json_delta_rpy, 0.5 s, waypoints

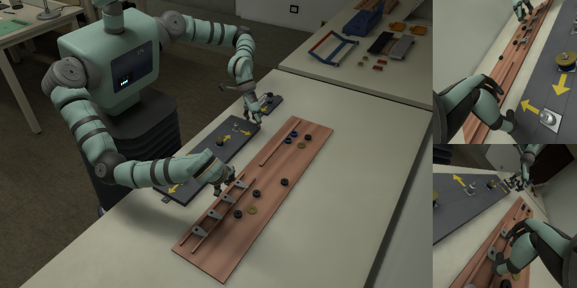R 589 -136 48, 0 0 -100, 0 100 0, 20, tips 13 17 90, 14 62 91, 6 37 62. L 497 172 53, 0 0 -100, -91 42 0, 23, tips 13 -15 90, 13 -64 91, 5 -37 62. Base. Camera 991 -681 795, -47 60 -65, 81 58 -5

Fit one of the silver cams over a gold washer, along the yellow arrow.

{"right": {"position": {"x": 1.2, "y": -1.4, "z": -38.0}, "rotation": {"roll": 0.0, "pitch": 0.1, "yaw": -0.5}, "thumb": {"thumb_x": 0.0, "thumb_y": -0.1, "thumb_z": 0.0}, "index": {"index_x": 0.0, "index_y": -0.3, "index_z": 0.7}, "middle": {"middle_x": 0.0, "middle_y": 0.0, "middle_z": 0.1}}, "left": {"position": {"x": -0.2, "y": -0.2, "z": 0.3}, "thumb": {"thumb_x": 0.0, "thumb_y": 0.8, "thumb_z": 0.0}, "index": {"index_x": -0.2, "index_y": -0.7, "index_z": -0.1}, "middle": {"middle_x": 0.0, "middle_y": 0.0, "middle_z": 0.1}}, "base": {"forward": -0.1, "left": 0.1, "turn_left": 0.0}}
